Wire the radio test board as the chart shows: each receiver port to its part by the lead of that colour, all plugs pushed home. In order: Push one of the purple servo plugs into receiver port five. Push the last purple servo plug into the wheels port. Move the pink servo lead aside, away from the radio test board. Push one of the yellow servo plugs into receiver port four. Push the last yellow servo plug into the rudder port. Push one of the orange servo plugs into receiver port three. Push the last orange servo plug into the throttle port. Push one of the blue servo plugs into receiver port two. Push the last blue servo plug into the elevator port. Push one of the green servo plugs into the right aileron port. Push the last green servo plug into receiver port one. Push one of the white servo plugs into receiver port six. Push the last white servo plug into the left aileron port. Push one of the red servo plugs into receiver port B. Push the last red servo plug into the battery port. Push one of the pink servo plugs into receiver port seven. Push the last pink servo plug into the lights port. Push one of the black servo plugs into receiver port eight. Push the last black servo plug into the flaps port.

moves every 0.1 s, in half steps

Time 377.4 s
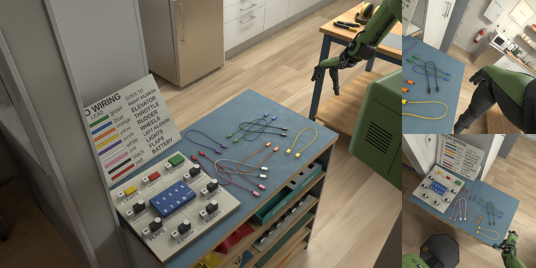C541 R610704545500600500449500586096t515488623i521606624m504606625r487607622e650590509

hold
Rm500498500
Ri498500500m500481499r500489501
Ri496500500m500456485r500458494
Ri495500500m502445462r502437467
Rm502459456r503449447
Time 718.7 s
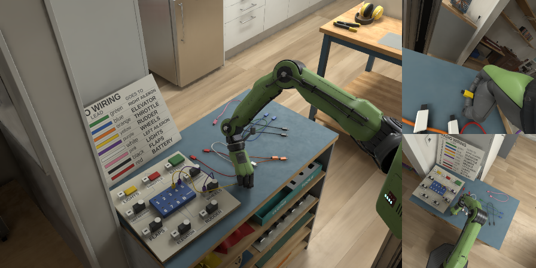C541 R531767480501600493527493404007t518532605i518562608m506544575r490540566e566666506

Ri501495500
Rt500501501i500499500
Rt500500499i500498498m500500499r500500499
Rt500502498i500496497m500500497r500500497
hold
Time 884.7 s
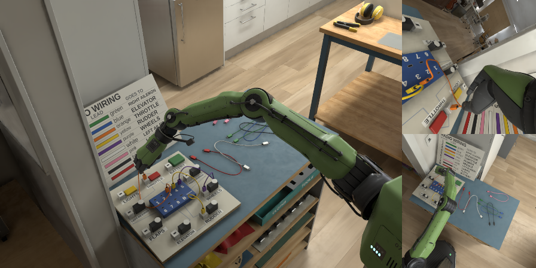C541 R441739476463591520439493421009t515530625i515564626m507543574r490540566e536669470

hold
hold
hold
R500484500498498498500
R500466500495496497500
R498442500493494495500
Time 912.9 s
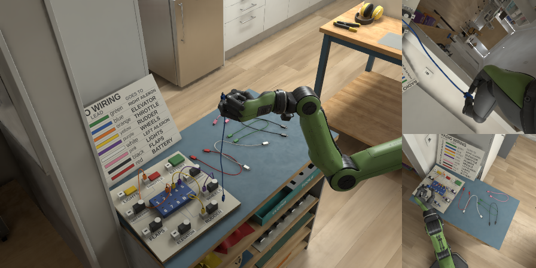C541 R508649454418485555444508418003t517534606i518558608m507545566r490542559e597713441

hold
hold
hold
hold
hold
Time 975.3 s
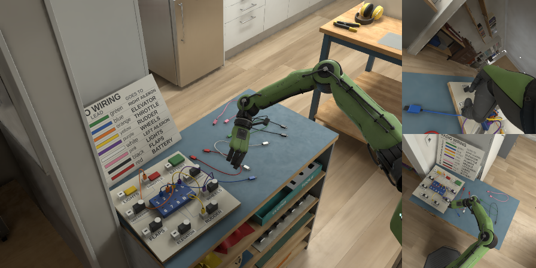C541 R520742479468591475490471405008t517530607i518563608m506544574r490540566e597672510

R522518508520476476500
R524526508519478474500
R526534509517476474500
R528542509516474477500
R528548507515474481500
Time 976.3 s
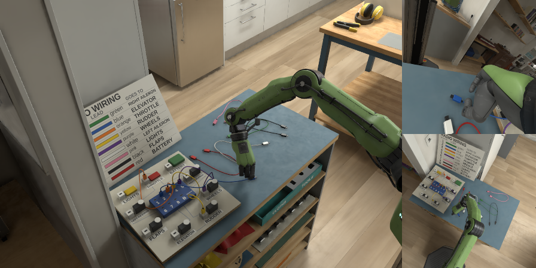C541 R533758483503600492518492402008t517530607i518563608m506544574r490540566e579670497

hold
R506510501502500498500
R513520504501498496500
R515526505
R513526504
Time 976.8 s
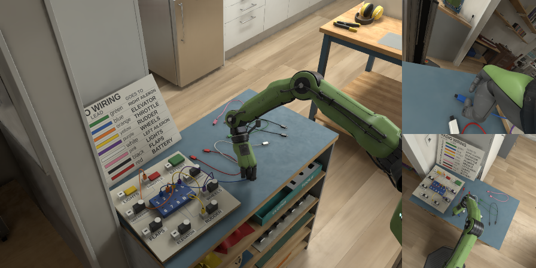C541 R535761483504600493518492402008t517530607i518563608m506544574r490540566e578672497

R509524502502500500500
R502520500504500501500
R498516498505500503500
R500512498
R500506500
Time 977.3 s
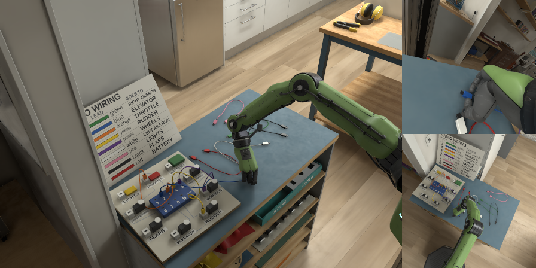C541 R536767484503600495518495402008t517530607i518563608m506544574r490540566e578673497

hold
hold
Rt500504500i500495500
Rt500505500
Ri501495500
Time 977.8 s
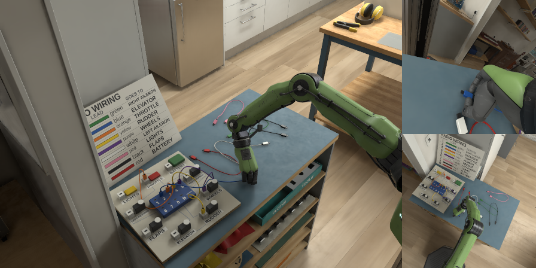C541 R536767484503600495518495402005t517532606i518561608m506544574r490540566e578673497

Rt501500500i500499499
Rt501500499i501497498r500500499
Rt501502498i501495497m500500497r500500497
Ri501496498
Rt500504498i501496498m500500497r500500497
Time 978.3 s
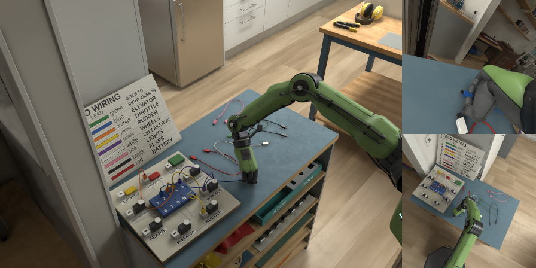C541 R536767484503600495518495402002t518534606i519558607m506544572r490540564e578673497

Rm500500497r500500497
R500494500i500496499m500500497
R500488500498500498500m500500497r500500497
R500478500495500497500
R500472500495500495500m500500497r500501497
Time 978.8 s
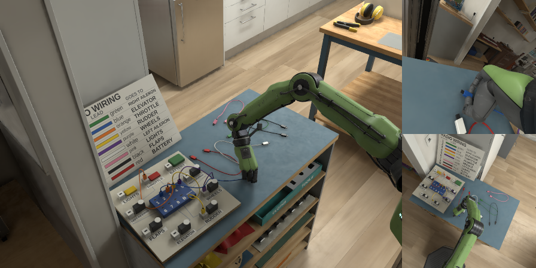C541 R536765484504600494518493402002t518534606i518558608m506544567r490540559e578673497

R500466500493500495500
R500464500493498495500
R500476500m500501498r500501499
hold
hold
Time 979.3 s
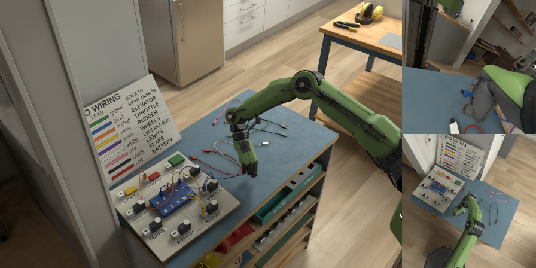C541 R536758484507599490519488402002t518534606i518558608m506544564r490542557e579671497

hold
R498474488494504501500
R495450474488506502500
R490444449486512511500
R486458427485516519500
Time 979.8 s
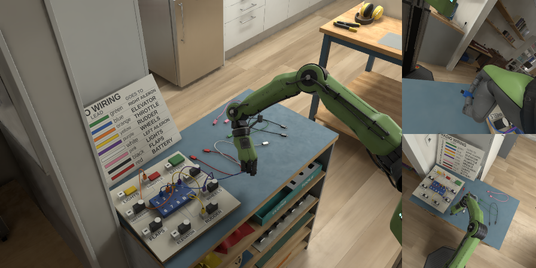C541 R534750476502598482514482403003t518534606i518558608m506545564r490542557e583668500

R484478418488520523500
R484494420492522524500
R484508428496522523500
R486516438499520525500
R490530451504520522500
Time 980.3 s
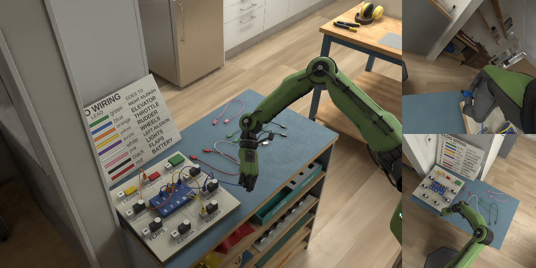C541 R529750458478596480500480402003t518534606i518558608m506545564r490542557e592666505

R493540465508522519500
R495546474512520518500
R499542482513518516500i501495497r500501500
R500526492510510510500
R500510498
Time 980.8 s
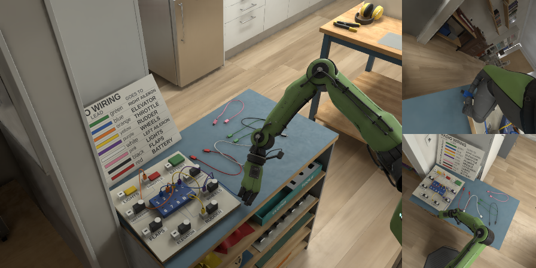C541 R528759454465593493489488401003t518534606i518558608m506545564r490543557e593668506

hold
hold
R500510498509502496500
R500518498517504495500
R499522496519504494500
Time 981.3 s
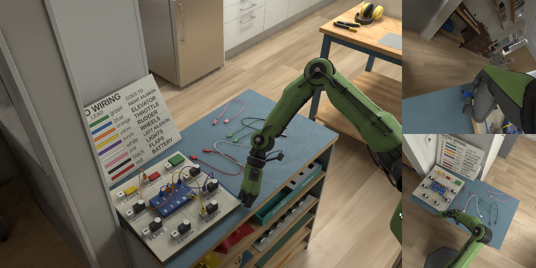C541 R528761454467594501487496401003t518534606i518558608m506545564r490543557e590666504

R499520496518502497500
R500516498514502497500
R500512500508504500500
R500508500504504501500
hold
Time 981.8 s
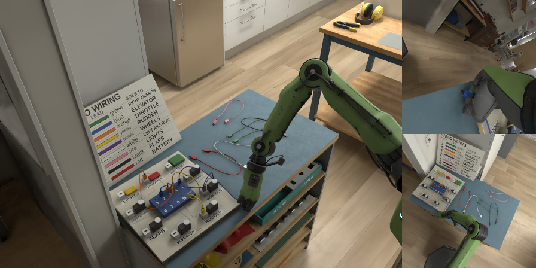C541 R528765454468594510484505401003t518534606i518558608m506545564r490543557e585663499

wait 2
Rt500501500i501497499
Rt500501500i500499500
Rt500498500i500502500
Rt500497501i499503500
Rt500495501i499504499
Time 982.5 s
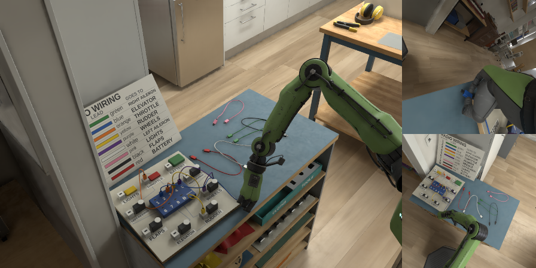C541 R528765454468594510484505401004t518533606i518559608m506545564r490543557e584663499

Rt500496500i499505500m500499503r500499502
Rt500498499m500499506r500499505
Rm500500506r500498507
R500496500498498500500m500500506r500498506
R500490500494496499500m500500505r500499504
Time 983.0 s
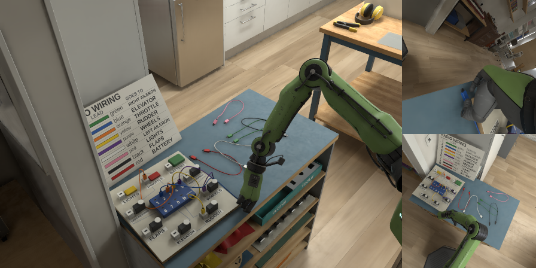C541 R528765454468594510485505401011t518529606i517565608m506544570r490541564e585663499

R500482500489494496500
R500474500486492492500r500500501
R500466500486492491500
R500458500486490489500
R500462500490492490500
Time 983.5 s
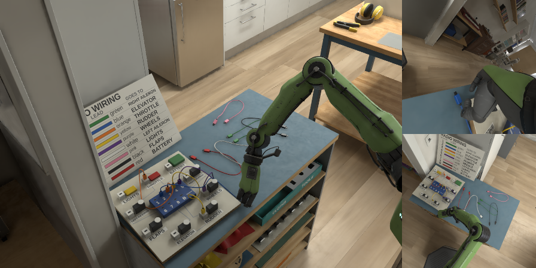C541 R528757454474596497491494401011t518529606i517565608m506544574r490540566e588662501

hold
hold
hold
R497494505497508493500t499501500i500499499
R492490512495518485500t500503499i501497498
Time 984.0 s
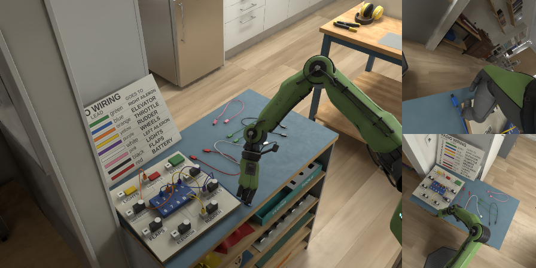C541 R528755454478597494491492401011t518529606i517565608m506544574r490540566e588662500

R490492512495524483500t500502500i500499499
R492500510495526483500i500498500
R494504509497528482500t500503499i500497499m500500497r500500497
R494506509496530480500i501496499
R497508505496530480500t500499501i500501501m500500501r500500501
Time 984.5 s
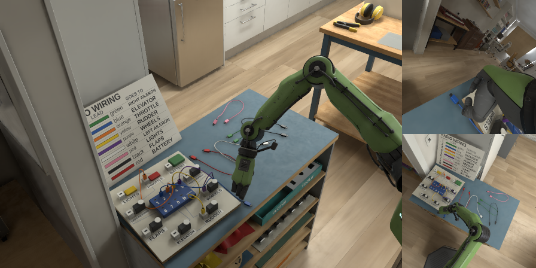C541 R526754457491599493469491405006t518532605i518562607m507544572r490540564e587662500

R500512502497528482500
R502516500499526484500
R504518499499522486500
R502512498500514492500
R502506500500506498500
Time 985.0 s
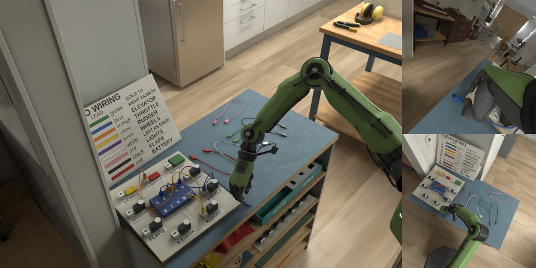C541 R527758457504600491448495415008t518531607i518563608m507544574r490540566e586662499

hold
hold
hold
hold
R503510495502502502500
R508522490503504506500
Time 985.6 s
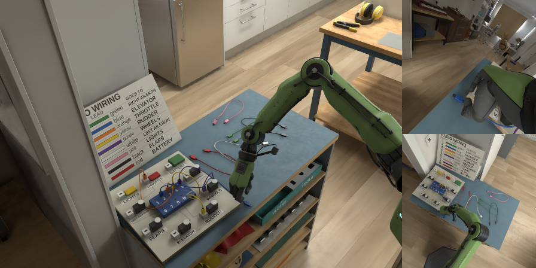C541 R527759457503600492446495416008t518531607i518563608m507544574r490540566e586663500

R510528490505506507500
R509528492507508507500
R505524495509508506500
R504520497509506504500
R502514500509504502500
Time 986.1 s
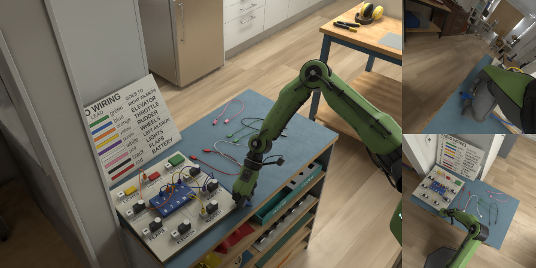C541 R529766455498600498442497419008t518531607i518563608m507544574r490540566e585665500

R500512500509504502500
hold
R500502500502500500500
hold
hold
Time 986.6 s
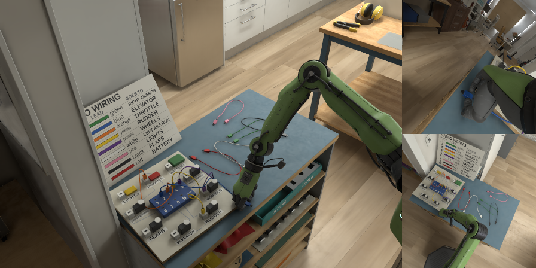C541 R529767455497600502440500420008t518531607i518563608m507544574r490540566e584664499

Rt500504500i500496500
Rt500505500i500495500
hold
Ri501495501
Rt500499499i500499499
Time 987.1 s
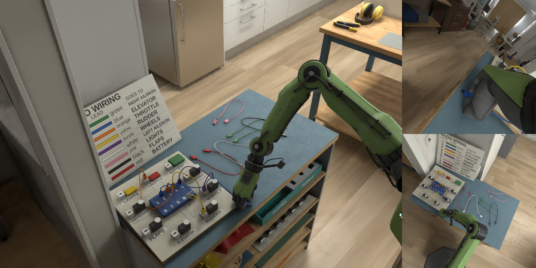C541 R529767455497600502440500420003t518534607i518560608m507544574r490540566e584664499

Rt500502498i500497498m500500497r500500497
Rt500503497
Rt501504498i501496499m500500497r500500497
Rm500500497r500500497
R500496500496498499500m500500497
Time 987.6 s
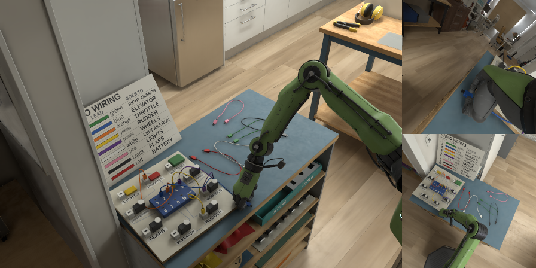C541 R529767455497600502440500420002t518534606i519558607m507544571r490540562e584664499

R500488500494496499500t500504499m500500497r500500497
R498478500489494498500i500496498m500500497r500500497
R498470500487492494500
R500464498486492492500m500500497r500501498
R500464498488492492500
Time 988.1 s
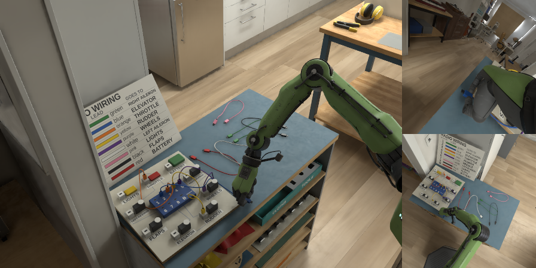C541 R529761455501600492445494417002t518534606i518558608m507544566r490541558e586664501

R500476500493494493500
Rm500501498r500501499
R500498500
hold
R500496498
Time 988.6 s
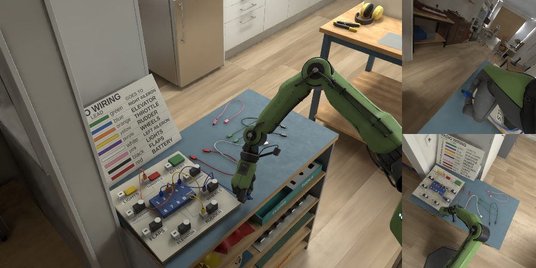C541 R529758455504599489447493416003t518534606i518558608m507545563r490542557e587663501

R495478495500496500500
R488454492498492500500
R479428486498492500500
R473412479500498500500
R473412475502506500500
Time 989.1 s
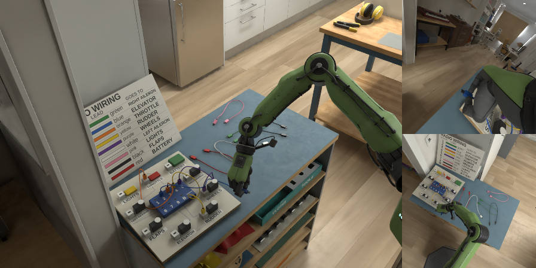C541 R525745452504599488450492414003t518534606i518558608m507545563r490542557e587656497

R475424474502512502500
R483454485
hold
hold
hold
